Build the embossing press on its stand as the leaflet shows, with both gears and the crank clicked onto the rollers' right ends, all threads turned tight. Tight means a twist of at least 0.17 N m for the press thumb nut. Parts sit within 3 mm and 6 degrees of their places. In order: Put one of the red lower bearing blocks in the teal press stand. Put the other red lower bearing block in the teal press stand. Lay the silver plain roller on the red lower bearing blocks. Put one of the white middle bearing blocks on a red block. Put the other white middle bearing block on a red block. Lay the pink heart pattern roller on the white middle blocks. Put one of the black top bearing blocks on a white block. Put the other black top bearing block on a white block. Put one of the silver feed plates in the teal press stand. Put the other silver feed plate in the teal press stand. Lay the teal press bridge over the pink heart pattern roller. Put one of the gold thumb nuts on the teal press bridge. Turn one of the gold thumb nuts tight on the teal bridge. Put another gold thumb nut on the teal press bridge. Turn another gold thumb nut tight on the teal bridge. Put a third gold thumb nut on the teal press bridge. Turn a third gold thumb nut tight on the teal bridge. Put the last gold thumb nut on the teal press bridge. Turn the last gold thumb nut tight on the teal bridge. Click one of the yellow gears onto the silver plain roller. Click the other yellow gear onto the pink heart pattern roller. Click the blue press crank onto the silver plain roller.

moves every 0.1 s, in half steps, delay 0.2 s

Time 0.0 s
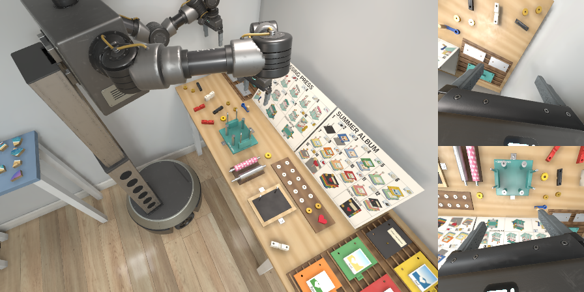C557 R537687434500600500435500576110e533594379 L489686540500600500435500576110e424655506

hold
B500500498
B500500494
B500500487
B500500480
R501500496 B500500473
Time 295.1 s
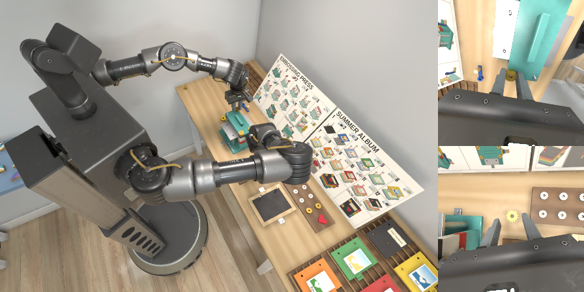C557 R555741396538587532565500424046e549643327 L518722446500600500409500460022e456632434

L500488500
L500492500
hold
hold
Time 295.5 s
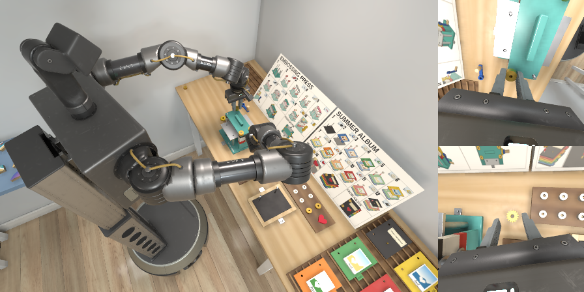C557 R554741396538587532565500424046e549643327 L518720446500600500409500459022e456631434

L500502500
L500506500500502500500
L500508500500512500500
L498506501500522500500
L498504501500526500500e500506500
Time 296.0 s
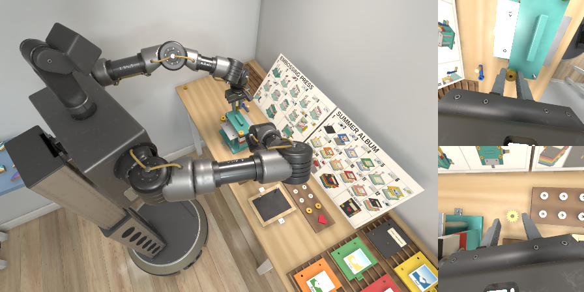C557 R554741396538587532565500424046e549643327 L518721446500600500407500462022e456632434

L500502500500526500500
L500502500500516500500
hold
hold
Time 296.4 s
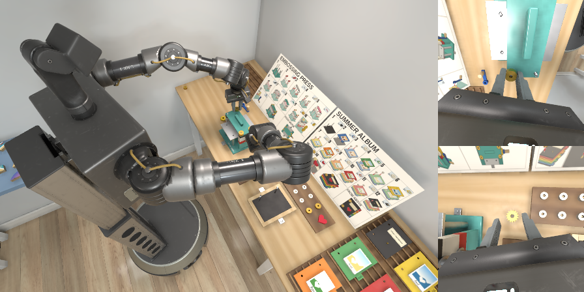C557 R554741396538587532565500424046e550643327 L518722446500600500402500478022e456632433

R495488504 L500486500502500499500
R492470509502500503494 L498472501499500498500
R483442518509498508500 L497454500487496493500
R474420525517496515500 L494444499471492482500
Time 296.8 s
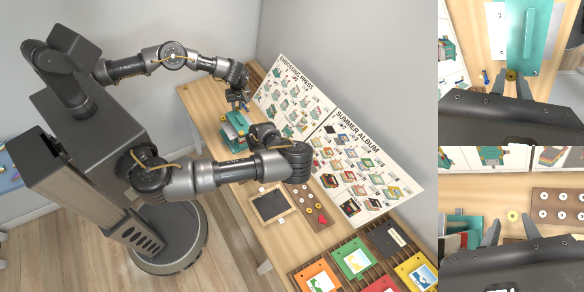C557 R554738397538587533565501424046e550642327 L518719446500600500402500478022e455630434

R462400536526492528500 L492442499455488471500
R456390544535490539500 L486446498445486464500
R451384548538490544500e502468423 L481450502435486461500
R448388550538488546500 L478454504434486463500
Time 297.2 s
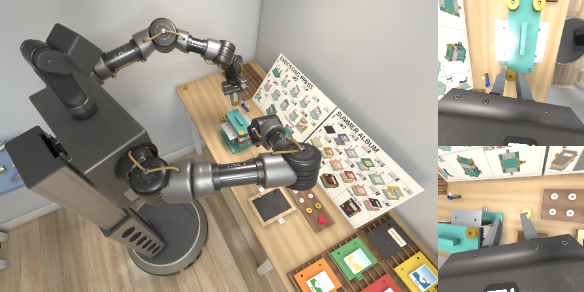C557 R546716404517584552565530430040e551634316 L516707446522593469406512468022e442622459

R441392555536488548500 L473460508433486465500
R436396559536486548500 L470460510432488467500
R427408566534486547500 L465464514430490468500
R420420573532484549500e502520519 L463468518430490468500
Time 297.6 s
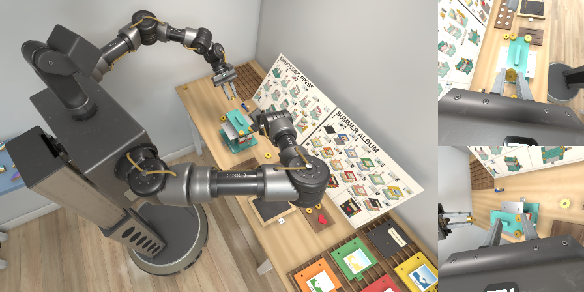C557 R533694416486569571554566448040e551632306 L511698447546562436413516453022e418635484

R412444582529484551500e504536542 L462470519431492469500
R410464586529482551500e501556560 L459472522430496471500
R413486587526482548500e496576574 L459478522433498471500
R422496585524484545500e489578578 L460478523437498473500
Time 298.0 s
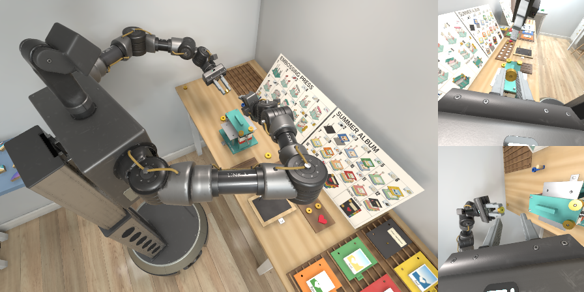C557 R515684432457544579532589468040e551639313 L503692451558515420418509443022e399658491

R435510573517488532500 L460486520447500477500
R449512562510492520500 L463488521458502482500
R466510541506496508500 L469492516473502488500
R478508524 L476498511486500495500
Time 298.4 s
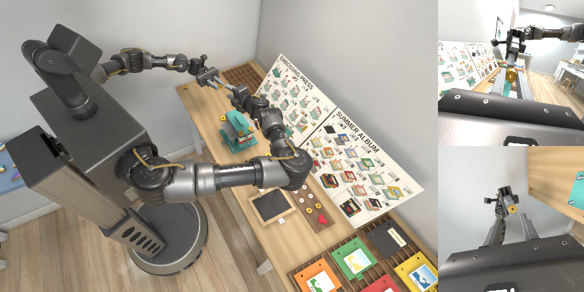C557 R504685445444526579516596479040e548651328 L496689455558482420419502441022e391677487

R490504510501500502500 L486498505
hold
hold
hold
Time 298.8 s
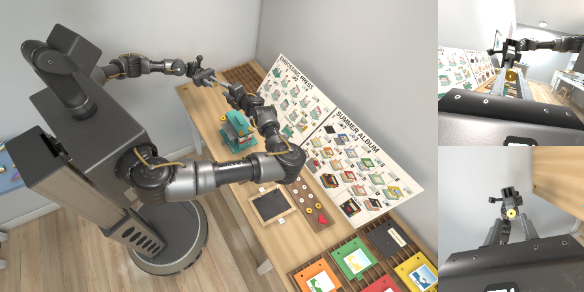C557 R501686449443524578514597480040e547654332 L493689457557476421419500441022e388680486

L500500500499500498500
hold
hold
hold
R495502506
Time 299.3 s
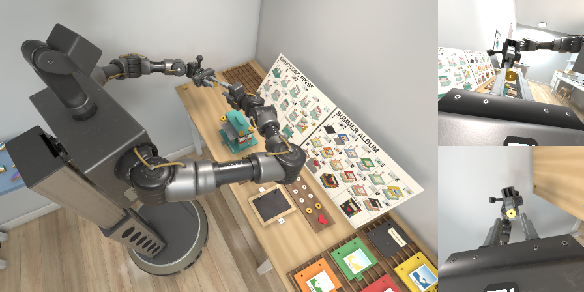C557 R501686449443524578514597480040e547654332 L493689457557476421419500441022e388681485

R485504514
R471508525
R464510532
R464512535
